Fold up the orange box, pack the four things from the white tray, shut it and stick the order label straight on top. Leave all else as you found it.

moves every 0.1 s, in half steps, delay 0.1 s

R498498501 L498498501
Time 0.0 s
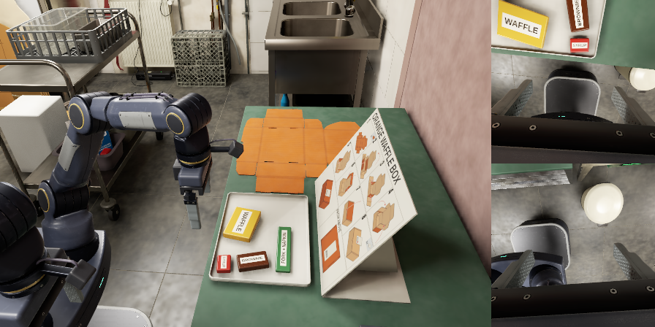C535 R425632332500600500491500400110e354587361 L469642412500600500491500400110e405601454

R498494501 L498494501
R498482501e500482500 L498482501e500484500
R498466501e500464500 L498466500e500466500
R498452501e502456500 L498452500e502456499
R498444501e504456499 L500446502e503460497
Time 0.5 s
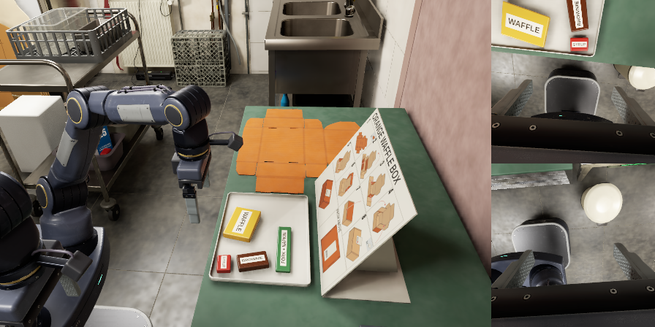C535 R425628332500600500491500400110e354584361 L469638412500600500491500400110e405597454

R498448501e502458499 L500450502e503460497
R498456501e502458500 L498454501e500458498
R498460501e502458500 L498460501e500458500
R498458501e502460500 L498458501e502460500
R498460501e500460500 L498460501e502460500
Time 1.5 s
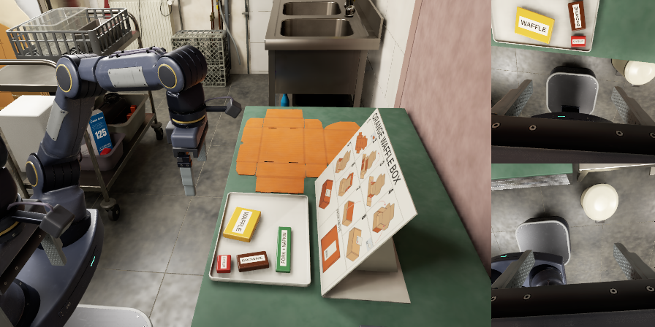C535 R425609332500600500491500400110e354564361 L469619412500600500491500400110e405578454

hold
hold
B501504500
B503511500
B506519500
B509527499
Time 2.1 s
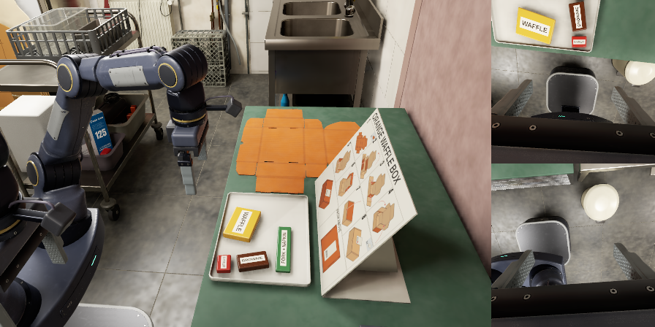C535 R426609333500600500491500400110e355565363 L470619414500600500491500400110e406578456

B510534499
B512539499
B514546499
B515550499
B517556499
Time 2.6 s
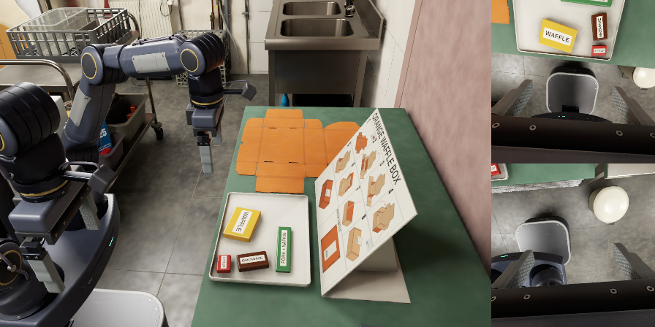C535 R433609352500600500491500400110e362564382 L478619432500600500491500400110e414578474

B518559500
B519563499
B520566499
B520567499
B520567499
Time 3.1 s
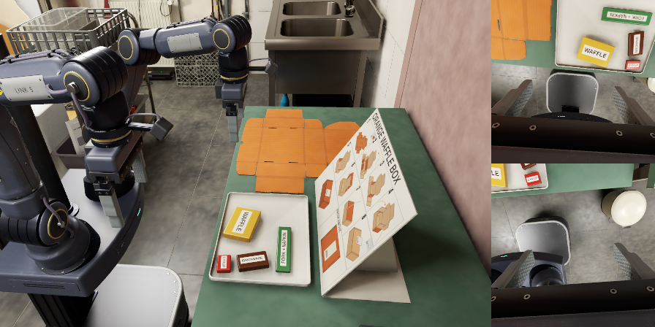C535 R446609385500600500491500400110e375565414 L491619464500600500490500400110e427578506

B520567499
B520566499
B520565499
B519561499
B517557499
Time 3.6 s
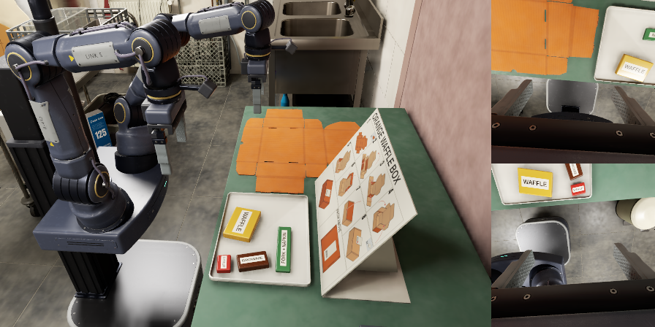C535 R461609420500600500490500400110e389565449 L505619500500600500490500401110e442578542

B517555499
B515550499
B513543499
B511537499
B510531500
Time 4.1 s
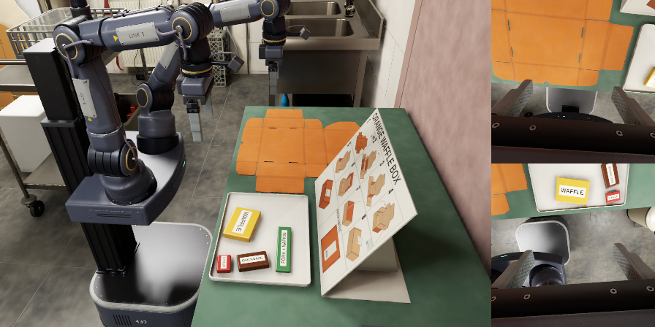C535 R472609447500600500490500401110e401565477 L517619527500600500490500401110e453578569

B508525500
B505517500
B502509500
hold
hold
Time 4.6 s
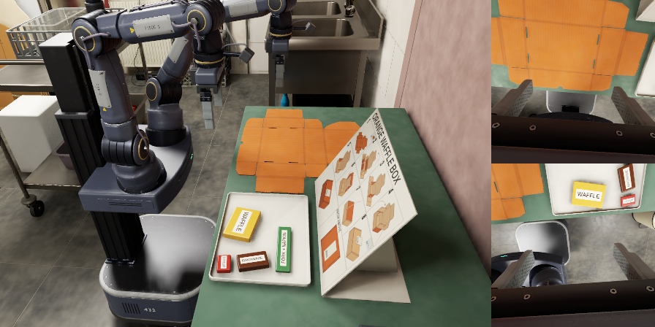C535 R477609459500600500490500401110e405565488 L522619538500600500490500401110e458578580

hold
hold
hold
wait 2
R500500502
R501502502
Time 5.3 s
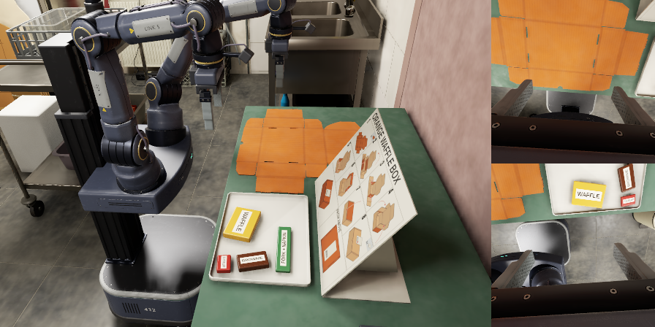C535 R476609458500600500490500401110e405565488 L522619538500600500490500401110e458578580

R505506503498500500500
R510510502496500501500e509500498
R516516504496502501500e512500495
R521520505496502501500e516502496
R523524506494500500500e517502496
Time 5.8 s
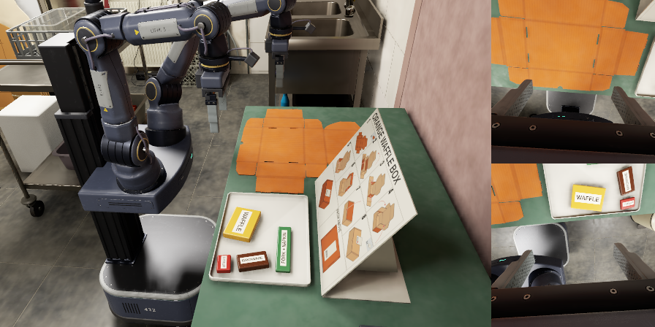C535 R480612459499600498489498401110e407565488 L522619538500600500490500401110e458578580

R527526507494500499500e518502494
R531530508494502499500e521502491
R532534510494502499500e523502489
R534536513496500499500e523504489
R536540513497500497500e526504486
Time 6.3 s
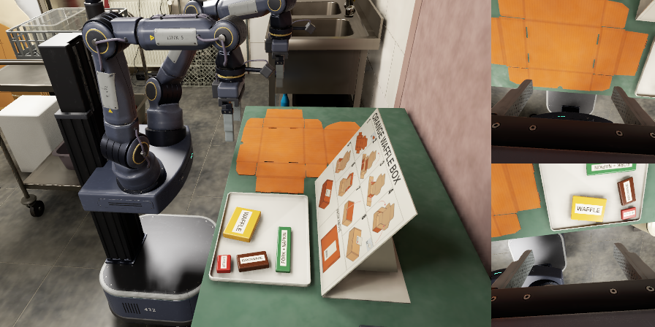C535 R487620461499600493488493401110e413565486 L522619538500600500490500401110e458578580

R536542513497500495500e523506483
R537542518497498495500e523506481
R536542520498498493500e524506479
R536540522500500494500e522506479
R533538523502500492500e522508477
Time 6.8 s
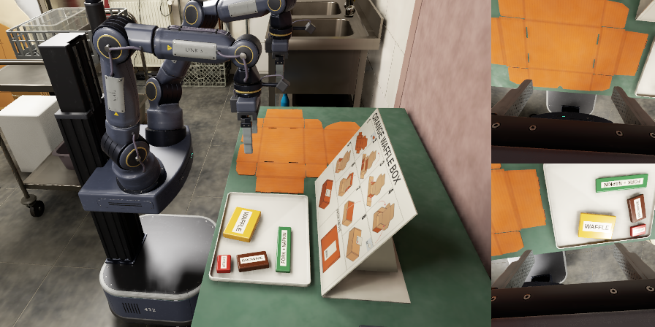C535 R499633465503599490489490401110e419567482 L522619538500600500490500401110e458578580

R533538525502498490500e519508476
R530532526502498490500e517508475
R530530528505498489500e517510475
R528526528507498489500e515510475
R524520527507500489500e512510476
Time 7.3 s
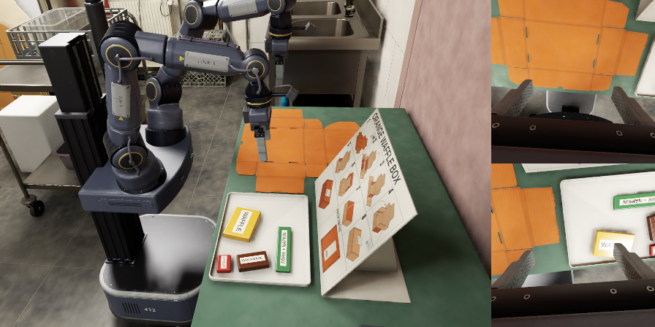C535 R508643472511599493489494401110e424569475 L522619538500600500490500401110e458578580

R522516526507500489500e508508477
R520514526507500489500e508508477
R517510523507500489500e505508479
R513506522506500491500e504506483
R512502519506500491500e504506484
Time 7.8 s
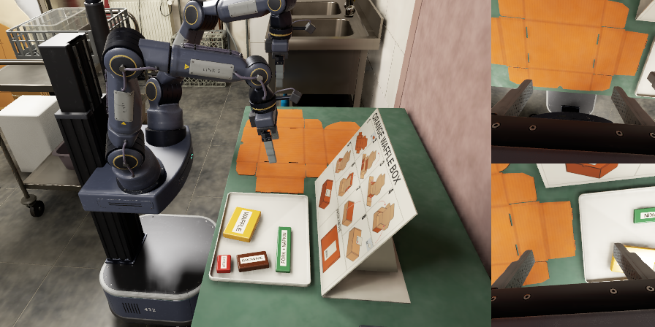C535 R514647479520598499489502401110e427571469 L522619538500600500490500401110e458578580

R510502517506500493500e503504488
R507500512503500495500e504504491
R504500509503500497500e502504492
hold
R499498504
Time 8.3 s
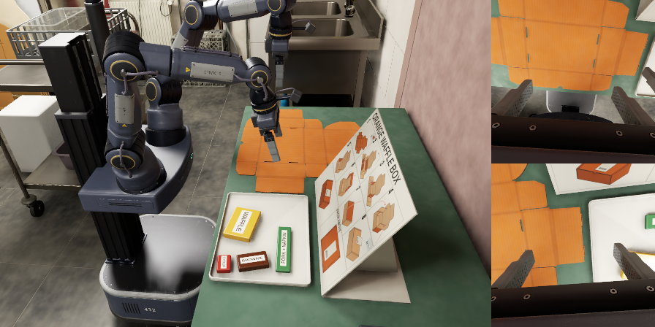C535 R517648482524597503489506401110e427572466 L522619538500600500490500401110e458578580

hold
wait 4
R498496501
hold
hold
R498498501
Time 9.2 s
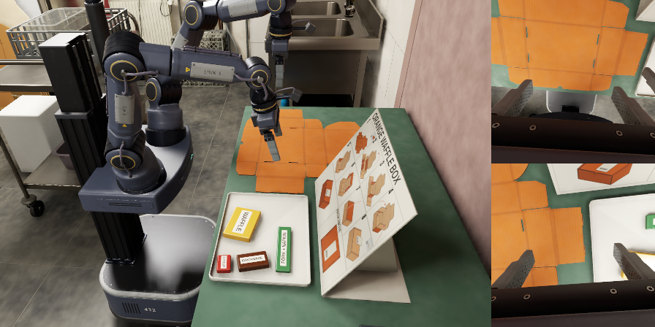C535 R517648482524597503489506401110e427572466 L522619538500600500490500401110e458578580

hold
R498504501500500498460 L498504508500500500460
R498526501500500498460 L502526540499500496460
R498550501500500500460 L508548574498500493460
R497570503500498500460 L511560596496500491460
R498578501500498500460 L510566599496500491460
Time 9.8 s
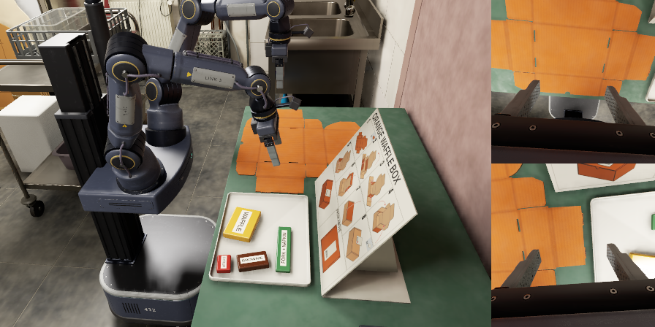C535 R517656482525597504489507401084e428573466 L523627548503600499490499401083e455576588

R498572500498500500471 L509568601496500491472
R498558501 L510566599496500491500
R498530501500500498500 L510564598496500491500
L510566599496500491500
L508564597496500491500
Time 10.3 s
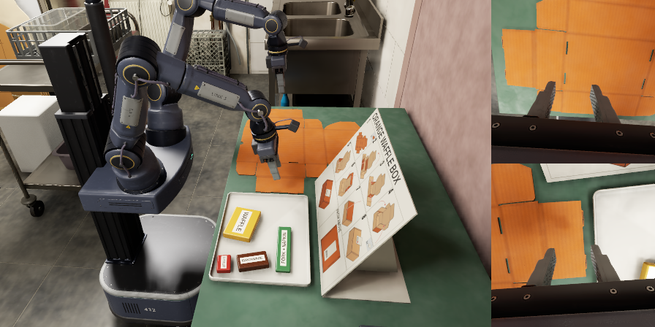C535 R516670482525597503489506401048e435575466 L526644573511599496489497401048e448573604

L510566599499500489500
L510566598499500489500
L511564596496500491500
L509564595496498491500
L507556584498498491500
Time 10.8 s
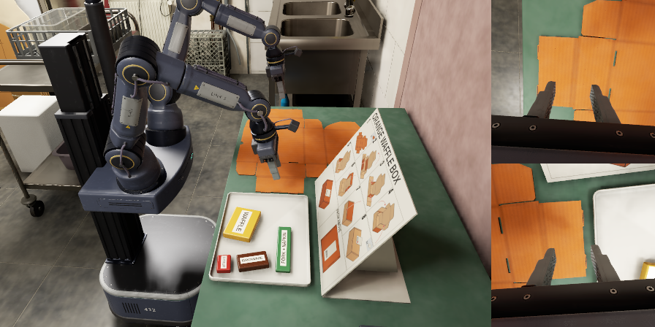C535 R516670482525597504490506401048e434575466 L530664603520598492489494401048e446574614

L504532550
hold
R498500500 L498498500
hold
hold
hold
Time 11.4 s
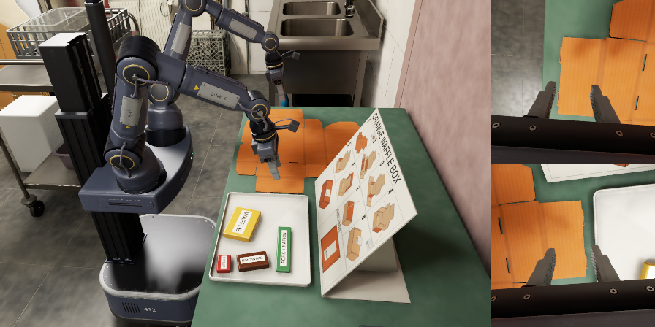C535 R516670482525597504489506401048e434575466 L531670612523597492489494401048e448576617

hold
L498496500
hold
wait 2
R510524502 L509524498
R519548505 L519548499
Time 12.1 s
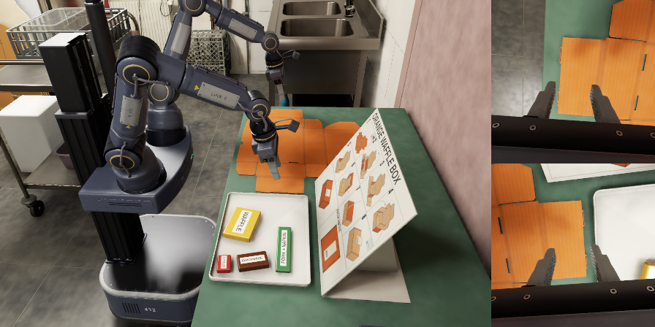C535 R517671483526597504490506401048e434575466 L531671611524597492489494401048e448576617

R517550504 L519550499
R508536502 L509536498
R502528500 L500528498
R500526500 L498526500
R498526500 L498526500
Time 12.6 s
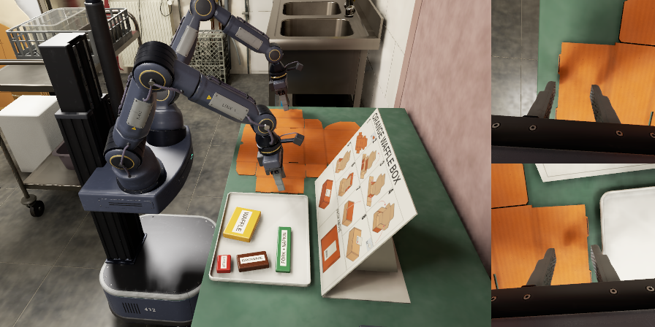C535 R520683483525597503489506401048e443579467 L534682611523597492489494401048e456580617

R498524500 L498524501
L498512501
R498504501 L498506500
hold
hold
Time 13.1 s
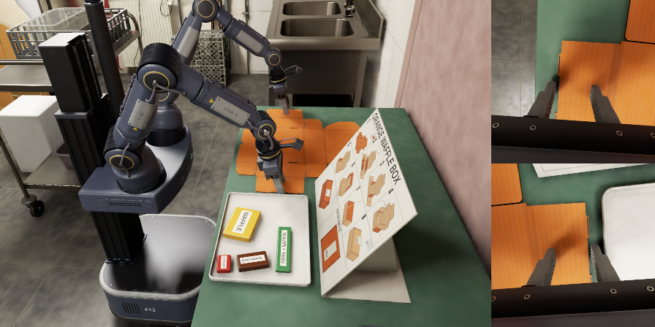C535 R520686483526597503489506401048e445580467 L534686611524597492489494401048e458581617

R498504508 L496502491
R500502515 L496500484
R500498516 L496496484
R499494510 L497490489
R499488510 L497486487
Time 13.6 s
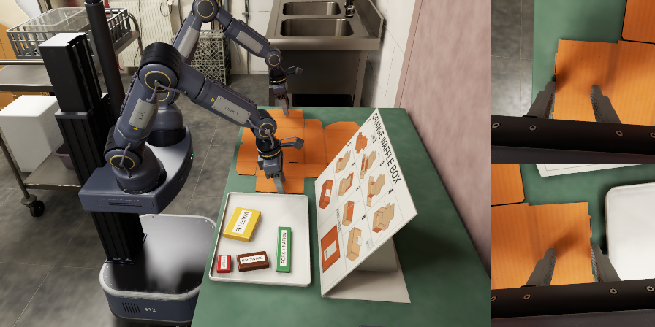C535 R520686484525597503489505401049e446580468 L534685610524597492490495401049e458581616

R501482513 L497482487
R500480515 L498480485498502500500
R500478516500500500500 L498480483
R501478519498500500500 L497480481500502500500
R501476521496498499500 L495478478504500501500
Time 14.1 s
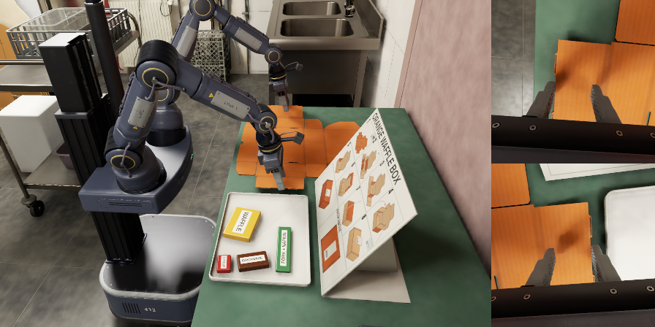C535 R520682485525597501489504401049e444579469 L534681610524597493489496401049e456580615

R502476525496498499500 L496476474506500500500
R501474529494500500500 L495476470506502500500
R503474536494500500500 L495476464506502500500
R502476542492498500500 L494478459509502498500
R502478548492498500500 L493482453509502498500
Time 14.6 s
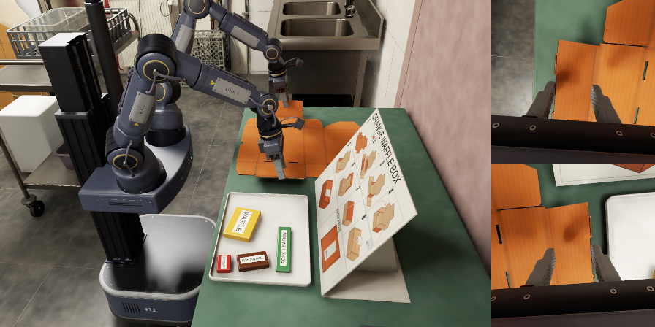C535 R521675489524597490489493401050e443577474 L534673605525597504489507401049e453576611

R503484552492500500500 L494486449508500500500
R503492552494500500500 L493492447506500500500
R504498550498500501500 L494498451504500501500
L495504470
R498510508 L498508493
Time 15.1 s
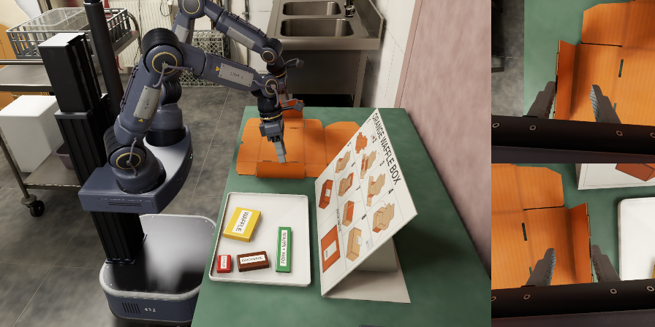C535 R522669500523595481489483402049e445576483 L532669594526596514490517402048e451574603

R497514481508498500500 L501512519492502500500
R494518459515498500500 L502516540485502500500
R492520449521500499500 L504518550481500503500
R498514450521500497500 L508512548479500503500
R523494467 L530492528
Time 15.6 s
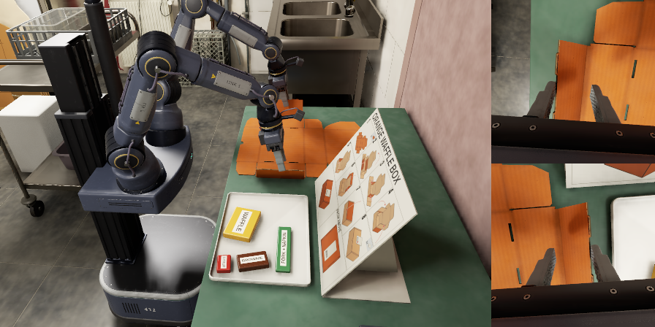C535 R521672491523597490489493401048e443576477 L534671603524597505489508401048e451575608

R549474488506500500500 L550474505494500499500
R571478512506500500500 L568480470494500500500
R587492532509500498500 L577494449491500502500
R589506548511500499500 L578506435489500501500
R580516549511500499500 L568516435490500499500
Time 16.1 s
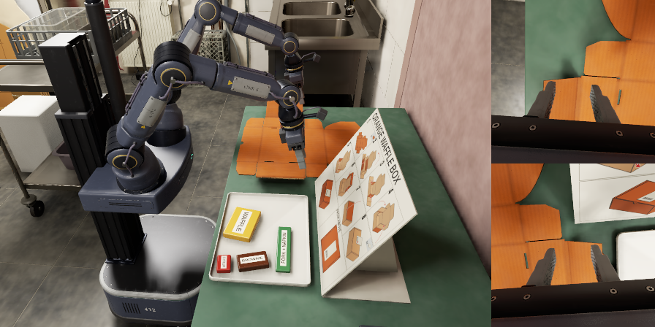C535 R539669493524597498489501401048e452582475 L550669598523597496489499401048e462582608

R558532540509500498500 L547532446492500500500
R533542525 L525542467
R510528511 L510528486
R501508504500500498500 L501508496499500498500
hold
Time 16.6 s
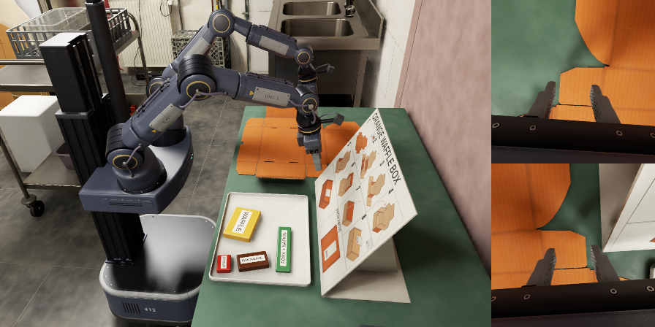C535 R550677501525597503489506401048e464592480 L560676588523597492489494401048e474591603

hold
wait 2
R499500498
hold
hold
R498498500
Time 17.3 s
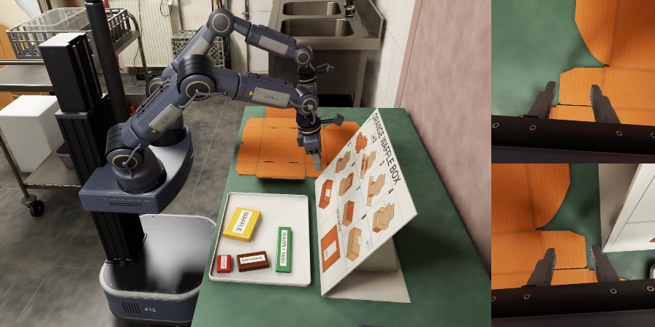C535 R550677500525597503489506401048e464592480 L560676588523597491489494401048e474591603

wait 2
R498514501 L498516500
R500530502 L500532500
R500536502 L500536500
R500532502 L498528500
R498522501 L496522499
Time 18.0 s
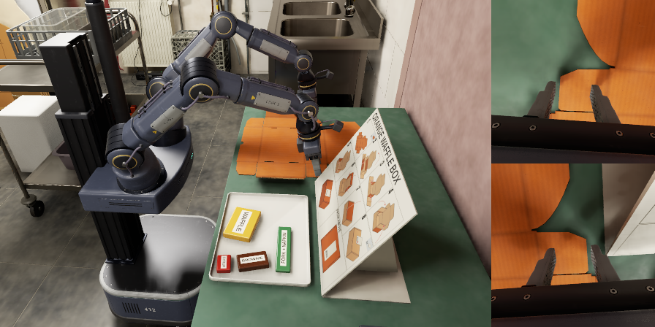C535 R551683501525597503489506401048e466594480 L560683588523597491489494401048e475593603

R498516501 L499516498
R500508508 L498508491
R501500513 L497498487
R498496514 L498496485
R498492510 L497492489
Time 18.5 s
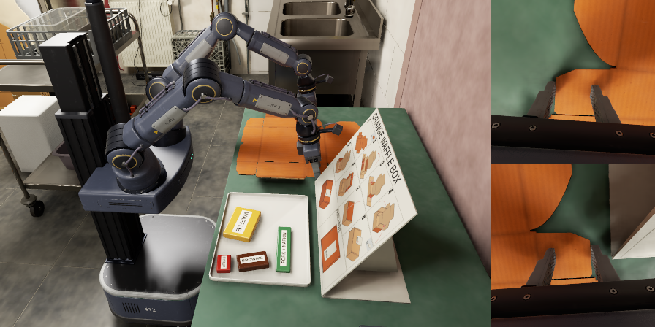C535 R551686502525597503489506401048e468595481 L560685587523597492489494401048e476594602

R493486511 L490486489
R486482513 L484482490
R477482517 L478482490
R473484518504500499500 L469484490
R470484519 L466484489496500501500
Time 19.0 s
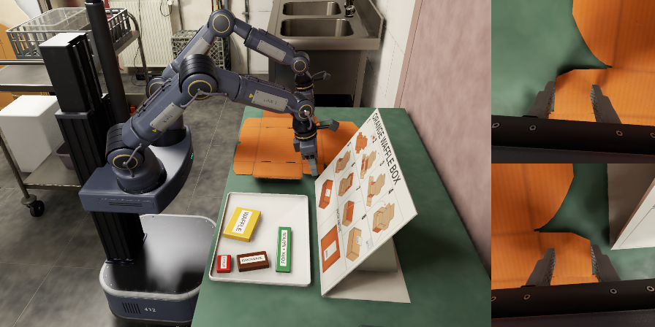C535 R547683503525597502489505401049e465592482 L557682587524597493489495401049e474591602

R468484521 L466484487
R472482522506498500500 L470484486
R478482521 L475482483494502500500
R486478523506500500500e492494492 L483478479
R493474527506500500500 L488474474493500502500
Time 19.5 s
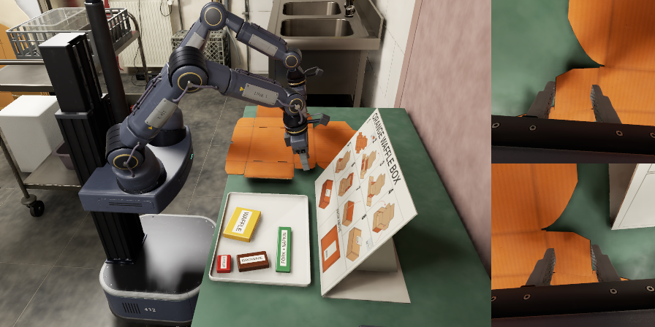C535 R541679505525597503489506401049e460587481 L550678586524597492489494401049e468585604

R498474532510500501500 L491474469491500504500
R498472539515500500500 L493474463487500503500
R499472545521498499500 L492474457479500503500
R500476549532498498500 L490474450468500504500
R500482549554498497500 L490482450447502507500
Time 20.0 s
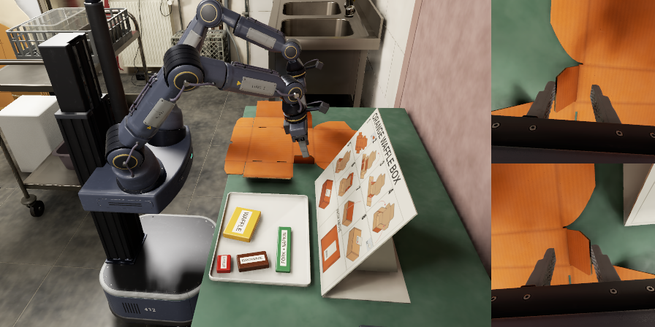C535 R541669512527595513490516402049e457585479 L549669579523596481489484402049e465583605

R498490547571498496500 L491488454430502509500
R499506545569500495500 L492506459429500511500
R499522545561500497500 L492522459440500509500
R500538541542498498500 L491536461459500506500
R504522540523500498500 L496522458477500502500
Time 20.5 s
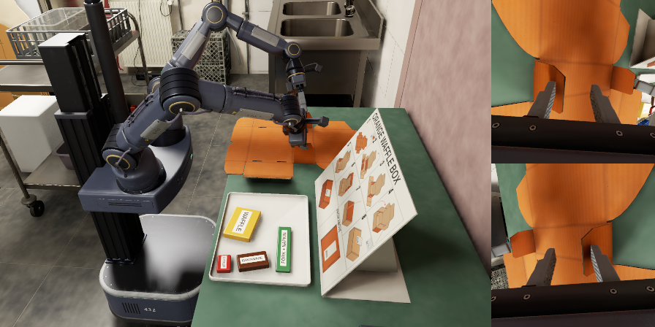C535 R542667522531577557492561422048e457593461 L547667569517576438492438422048e467590620

R498512541509500498500 L490512460
R500516539 L491514461
R500522531 L493522469
R502526517 L496528483
R500526508 L498526491
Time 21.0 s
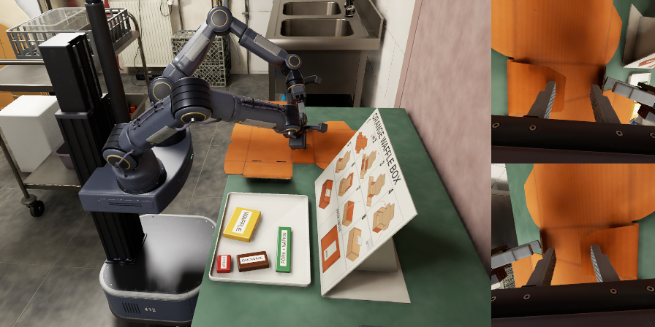C535 R543674533532570564493569428048e463598460 L546674558516570430492431428048e471594620

R499522504 L497520495
R498512501 L497512497
R499500498498500500500 L498500501502500499500
R496476484487500501500 L500474516513500497500
R490452466472500503500 L499452535528500497500
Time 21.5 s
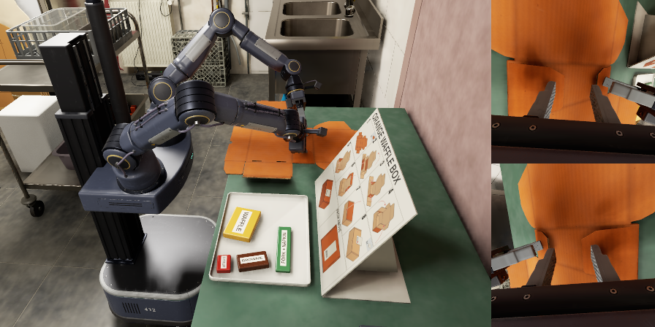C535 R543678534532570564493569428048e465600461 L546677558517570431492431428048e472595620

R477442453462500505500 L489442551540500496500
R467440442453500505500 L480440561547500495500
R465448444455502505500 L476448560542500496500
R467458452462502503500 L478460552536500497500
R478478472479500503500 L486478531523500498500
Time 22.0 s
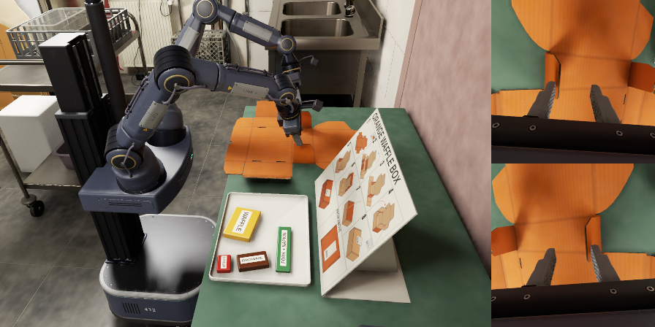C535 R537663520529590533490537408048e453584472 L542662573520590461490463408048e460582612

R492492490491500502500 L493492511
hold
R498498500500500500500
R498498500
R487500501497492497500 L486502490505500503540
